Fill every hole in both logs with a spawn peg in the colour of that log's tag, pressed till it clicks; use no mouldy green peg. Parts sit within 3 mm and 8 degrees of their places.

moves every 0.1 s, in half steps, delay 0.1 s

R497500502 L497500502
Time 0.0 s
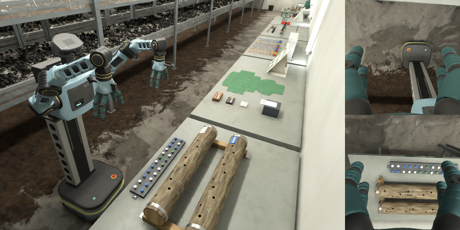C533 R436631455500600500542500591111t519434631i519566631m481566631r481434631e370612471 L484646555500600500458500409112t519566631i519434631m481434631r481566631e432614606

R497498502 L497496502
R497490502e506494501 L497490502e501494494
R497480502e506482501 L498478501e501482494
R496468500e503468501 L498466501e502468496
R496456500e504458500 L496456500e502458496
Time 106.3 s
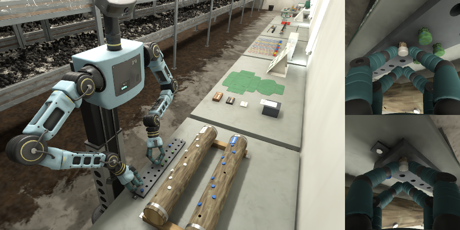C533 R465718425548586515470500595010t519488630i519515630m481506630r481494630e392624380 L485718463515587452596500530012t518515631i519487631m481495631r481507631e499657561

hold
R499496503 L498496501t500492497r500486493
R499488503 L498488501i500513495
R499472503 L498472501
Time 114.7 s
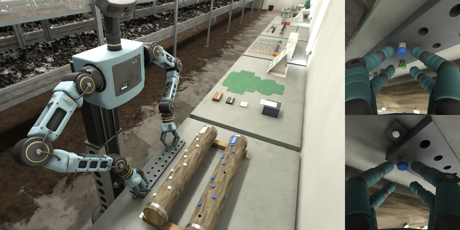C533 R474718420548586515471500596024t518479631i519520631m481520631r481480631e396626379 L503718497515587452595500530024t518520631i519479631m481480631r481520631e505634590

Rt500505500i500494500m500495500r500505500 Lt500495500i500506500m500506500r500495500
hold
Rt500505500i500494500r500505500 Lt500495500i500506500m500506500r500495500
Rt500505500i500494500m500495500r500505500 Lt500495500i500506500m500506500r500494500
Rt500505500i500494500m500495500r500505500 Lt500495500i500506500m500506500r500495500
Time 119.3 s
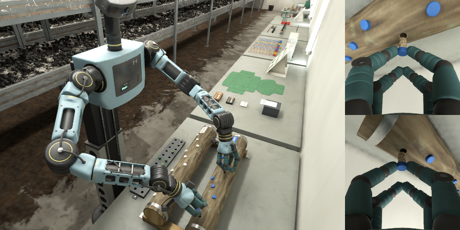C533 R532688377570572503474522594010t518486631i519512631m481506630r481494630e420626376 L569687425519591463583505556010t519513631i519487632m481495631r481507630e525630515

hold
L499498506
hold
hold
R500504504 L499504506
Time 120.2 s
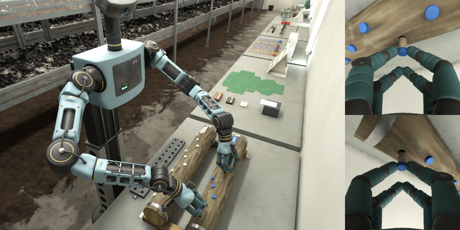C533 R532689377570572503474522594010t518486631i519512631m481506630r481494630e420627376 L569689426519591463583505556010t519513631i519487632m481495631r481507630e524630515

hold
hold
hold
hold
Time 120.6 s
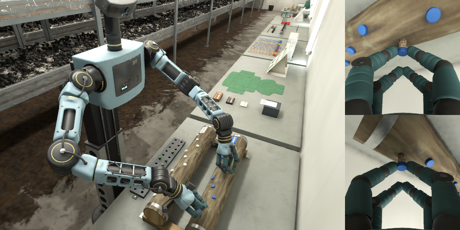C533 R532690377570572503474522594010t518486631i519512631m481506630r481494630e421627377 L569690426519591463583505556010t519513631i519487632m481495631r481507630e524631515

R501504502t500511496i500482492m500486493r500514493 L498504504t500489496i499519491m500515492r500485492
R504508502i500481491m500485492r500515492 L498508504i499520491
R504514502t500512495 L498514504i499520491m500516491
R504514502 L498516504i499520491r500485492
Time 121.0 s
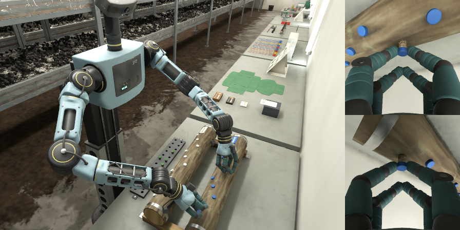C533 R533691377570571503474522594009t518486631i519512631m481506630r481495630e421628377 L569691426519591463583505556010t519513631i519487632m481496631r481506630e524631515

Li499520491
R503508501
R501504502
hold
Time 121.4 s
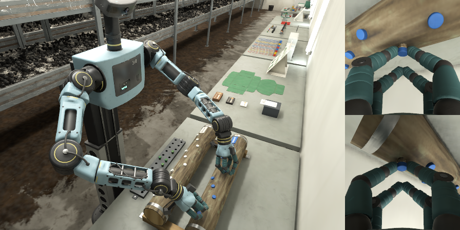C533 R533692377570572503474522594009t518487630i519512631m481506630r481495630e422629377 L568692426519591463583505556010t519513631i519487632m481496630r481506630e523631514

hold
R499500503t500506498i500490496m500492496r500508496 Lt500494498i500510496m500508496r500492496
R498496504t500501500i500500499m500501500r500500501 L500498504t500499500i500499500m500501500r500501500
R497488502t500498500i500502500m500502500r500498500 L502488503t500502500i500498500m500498500r500502500
R496478500t500496500i500504500m500504500r500496500 L505478504t500504500i500496500m500496500r500504500
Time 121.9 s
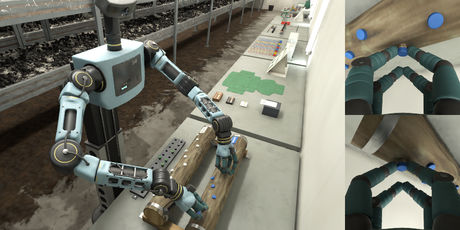C533 R533692377570572503474522594011t518486631i519513631m481507630r481494630e422629377 L569692426519591463583505556011t519514631i519486632m481495631r481508631e523631514

R496470493t500492500i500507500m500511500r500488500 L510472508t500509500i500493499m500486500r500510500
R495468489t500495500i500507499m500511500r500488500 L516472514t500506500i500493499r500510500
R501476483t500498500i500504499 L519484519t500502500i500497499m500490500r500508500
R505488481i500501500r500495500 L521494518m500495500
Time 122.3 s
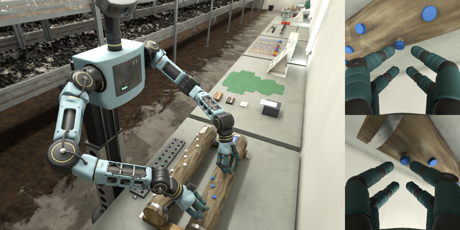C533 R533689376570572503474522594024t518479631i519520631m481515630r481485631e421627376 L570689426520591463583505556025t519521631i519480631m481485631r481516631e525630515

R507502484m500502500 L514508515i500501500
R506512491 L506516510
R505518497 L499520506
R504524500 L496524505
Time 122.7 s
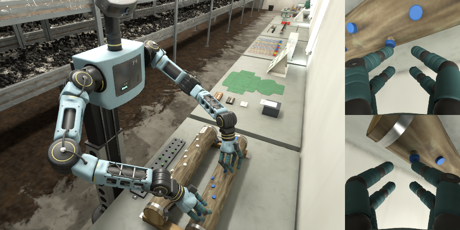C533 R534688372570572503474522594025t518479631i519521631m481519630r481480631e422626376 L573689428519591463583505556025t519520631i519479631m481480631r481520631e525630516

R506530499 L496530505
R511532498 L499536506
L499528503
R507522496i500503502 L500526504i500498502
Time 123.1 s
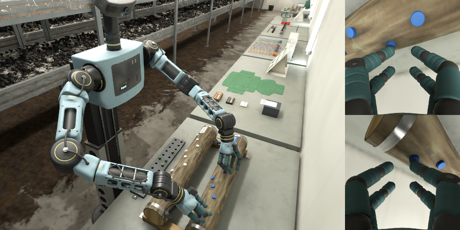C533 R534690372570571503474522594022t518479631i519518629m481520630r481480631e424628377 L572691429519590462583506556023t519520631i519481630m481480631r481520631e524630515

Ri500504503
Ri500505504m500501501 Li500496503
Ri500506504
Li500495504
R497506502t500488500i500522504m500513500r500487500 L494506509t499512500i500480503m500488500r500513500
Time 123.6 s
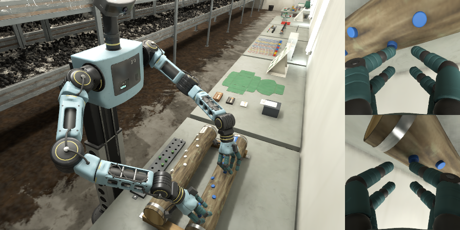C533 R534690372570571504474521594021t518479631i519517629m481520631r481480631e424628377 L572691428519590461583506556021t519520631i519483629m481480631r481520631e524630514

R477476516499500503500i500525504 L480474517503504498500t499513500i500476503m500487500
R452454537500500504500t500490500i500527503 L453450531502506496500t500510500i500474502r500511500
R427436557503500505500i500519501 L427430553499510494500i500488500
R406438572504500507500i500500499r500498500 L400434578497510495500i500502499e520516619
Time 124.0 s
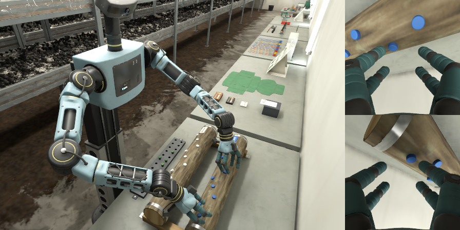C533 R532688374568573504473520594052t518468631i519536633m481532631r481469631e420626376 L570689430519591463583505555052t518532631i519464632m481469631r481531631e526632520

R400448581504498510500i500493498 L391448594497512495500i500507499
R403462586505498511500i500492498 L394464599498512497500
R409474585507498512500i500495499 L400478597499514498500
R410486586508500514500 L404488600500514500500
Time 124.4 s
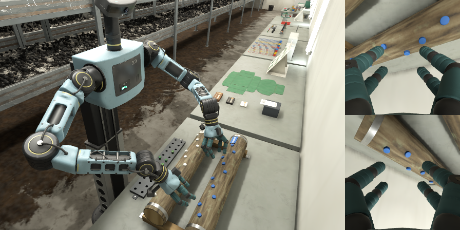C533 R516679386565576505473518595052t518467631i519536631m481533631r481467631e407618373 L554679443520589460587503550051t519533631i519465631m481467631r481533631e528635541

R409494589508500514500 L403496602500514500500
R410506594506500513500 L401506606499512498500
R411516595507498512500 L402516608497512499500
R415532595507498512500 L408528609497512499500
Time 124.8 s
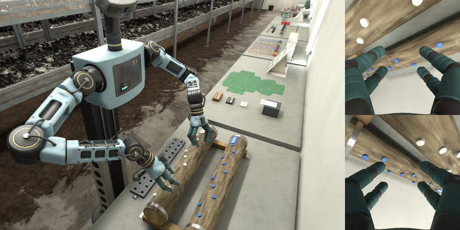C533 R502678400560580508472512595050t518467631i519534631m481533631r481467631e399612373 L538678460519589457590502543050t519533631i519466631m481467631r481533631e525635560

R422544591507498512500 L414540605499514498500
R428560585507500512500 L420556602499514498500
R433572577506500513500 L425570596499514498500
R437584570506500513500 L431586585499512498500
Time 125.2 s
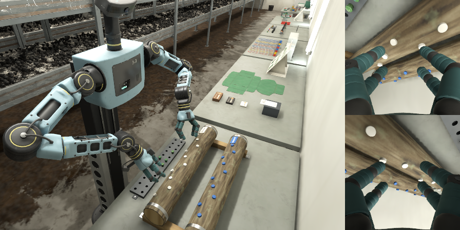C533 R488684415554583511471506595050t518467631i519534631m481533631r481467631e395613374 L524684477517588455593501537050t519533631i519466631m481467631r481533631e518632578

R443592559506500513500 L433596574498512497500
R453582546e508538509 L448586556499510498500
R470552528503500505500e506522506 L467554534
L483524515
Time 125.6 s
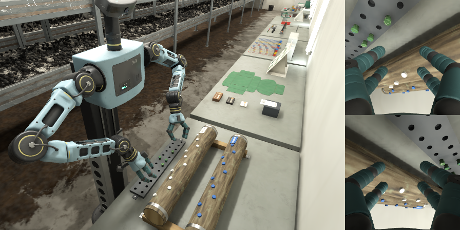C533 R479699426549586514471501596050t518467631i519534631m481533631r481467631e396620377 L513699490516587453595500531050t519533631i519467631m481467631r481533631e511628589

hold
hold
hold
hold
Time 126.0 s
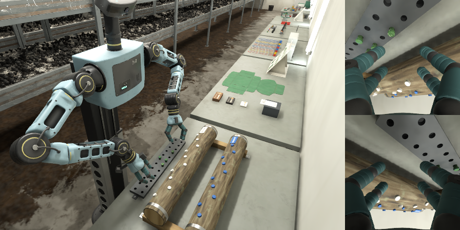C533 R477702427548587514471500596050t518467631i519534631m481533631r481467631e396621377 L511702492515587453596500529050t519533631i519466631m481467631r481533631e510628590

hold
R497500499 L500500500
R498500497 L501500497
hold
hold
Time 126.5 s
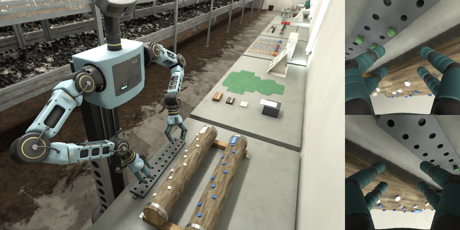C533 R477702427548587514471500596050t518467631i519534631m481533631r481467631e396621377 L512702491515587453596500529050t519533631i519467631m481467631r481533631e510628589

hold
hold
hold
hold
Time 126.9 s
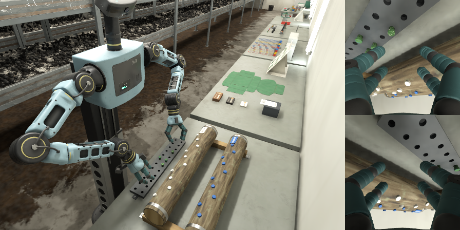C533 R477702426548587514471500596050t518467631i519534631m481533631r481467631e396621377 L512702491515587453596500529050t519533631i519467631m481467631r481533631e510629589

hold
hold
hold
hold
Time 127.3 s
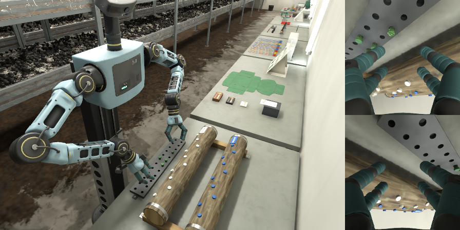C533 R477702426548587514471500596050t518467631i519534631m481533631r481467631e396621377 L512702491515587453596500529050t519533631i519466631m481467631r481533631e510629589

done
